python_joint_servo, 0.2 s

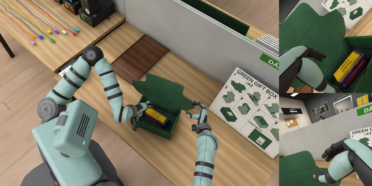R joints 77 71 -54 93 142 -31 33, 606 -123 303, -10 92 -37, 98 16 14, 36, tips 13 15 104, 17 63 105, 4 64 105. L joints 127 41 -104 127 88 -100 159, 465 36 162, 22 3 -97, -96 -15 -22, 81, tips 12 10 103, 18 -88 105, 3 -90 105. Torso joints 188. Base. Camera 92 -450 1356, 30 43 -85, 81 -59 -1
right.servo_j([1.351, 1.236, -0.939, 1.629, 2.480, -0.546, 0.580])
right.gripper.move(0.036)
right.move_thumb(0.013, 0.015, 0.104)
right.move_index(0.017, 0.063, 0.105)
right.move_middle(0.004, 0.064, 0.105)
left.servo_j([2.215, 0.721, -1.824, 2.223, 1.540, -1.738, 2.775])
left.gripper.move(0.081)
left.move_thumb(0.012, 0.010, 0.103)
left.move_index(0.018, -0.088, 0.105)
left.move_middle(0.003, -0.090, 0.105)
torso.move(0.188)
base.move(0.000, 0.000, 0.000)

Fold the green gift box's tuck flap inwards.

right.servo_j([1.352, 1.234, -0.939, 1.628, 2.479, -0.546, 0.580])
right.gripper.move(0.037)
right.move_thumb(0.013, 0.014, 0.104)
right.move_middle(0.004, 0.063, 0.104)
left.servo_j([2.214, 0.722, -1.824, 2.222, 1.539, -1.737, 2.773])
left.move_thumb(0.012, 0.010, 0.104)
left.move_index(0.018, -0.089, 0.105)
base.move(0.004, -0.061, 0.090)
